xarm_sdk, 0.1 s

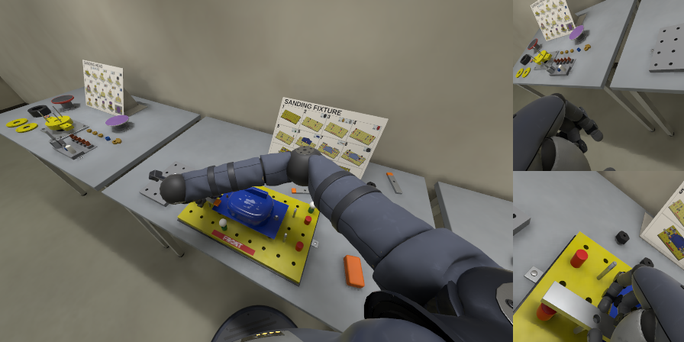R 525 63 74, 4 7 -100, 77 -64 -1, 10, tips 18 29 107, 18 64 108, 6 45 63, -10 43 56, -22 42 51. L 361 469 302, 0 0 -100, -100 -9 0, 20, tips 15 -23 124, 15 -71 125, 6 -43 74, -10 -40 66, -21 -39 60. Base. Head -14 46. Camera 129 -19 601, 67 -16 -72, -24 -97 0
right.set_servo_cartesian([524.6, 63.0, 74.3, -179.4, -4.6, 50.3])
right.set_gripper_position(87)
right.move_thumb(17.9, 29.3, 106.9)
right.move_index(18.0, 63.8, 108.3)
right.move_middle(6.3, 44.6, 63.0)
right.move_ring(-10.3, 43.0, 56.1)
right.move_little(-22.1, 42.1, 50.9)
left.set_servo_cartesian([361.0, 469.0, 302.4, 179.7, -0.1, -84.9])
left.set_gripper_position(174)
left.move_thumb(14.5, -22.7, 124.0)
left.move_index(15.3, -71.3, 125.4)
left.move_middle(6.2, -43.5, 74.1)
left.move_ring(-10.0, -39.8, 65.8)
left.move_little(-21.3, -39.0, 59.7)
base.move(0.0, 0.0, 0.0)
head.move(-13.7, 46.1)

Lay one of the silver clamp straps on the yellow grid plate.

right.set_servo_cartesian([523.7, 63.4, 69.1, -179.5, -4.6, 50.3])
right.set_gripper_position(0)
right.move_thumb(18.6, 39.2, 102.2)
right.move_index(19.4, 54.6, 103.8)
right.move_middle(6.3, 44.1, 63.6)
right.move_ring(-10.6, 42.4, 55.9)
right.move_little(-21.6, 41.7, 51.2)
left.set_servo_cartesian([360.9, 469.2, 302.4, 179.7, -0.1, -84.9])
left.move_thumb(14.7, -22.7, 124.0)
left.move_index(15.2, -71.0, 125.3)
left.move_middle(6.1, -43.6, 74.3)
left.move_little(-21.0, -38.9, 59.7)
head.move(-13.6, 46.1)
